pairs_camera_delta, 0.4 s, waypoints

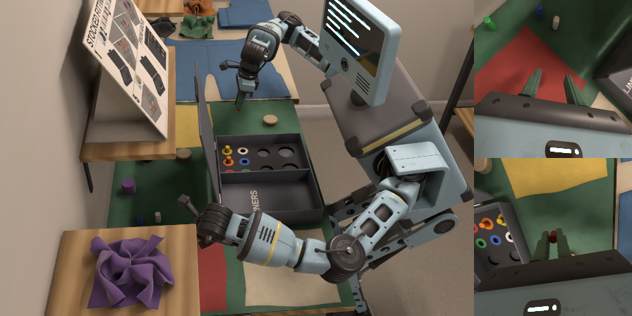R 5 -191 1719, -24 73 64, -10 -67 73, 15. L -126 209 1308, -37 29 88, 81 -36 46, 45. Base. Camera 1126, 3 -74 -67

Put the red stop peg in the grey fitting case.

R: position x=-5 y=+109 z=-118 rotation rx=-0.2 ry=+0.0 rz=+0.0 grip=-5 | L: position x=+0 y=+0 z=+0 | base forward=+0 left=+0 turn_left=+0.0
